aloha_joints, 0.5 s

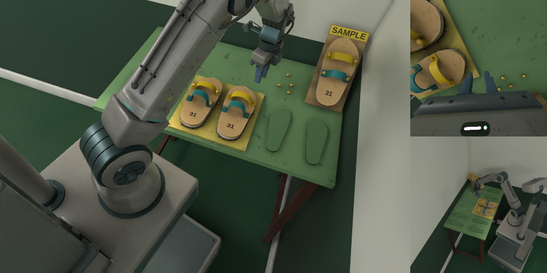R joints 21 40 17 94 -14 49 -82, 602 -87 72, 0 0 -100, 99 -10 0, 26. Torso joints 479. Base. Camera -94 -294 700, 50 29 -82, 55 -84 3
[0.374, 0.693, 0.304, 1.639, -0.252, 0.852, -1.434, 0.24, 0.479, 0.000, 0.000, 0.000]

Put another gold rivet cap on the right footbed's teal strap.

[0.368, 0.914, 0.237, 1.296, -0.230, 0.951, -1.353, 0.24, 0.479, 0.000, 0.000, 0.000]
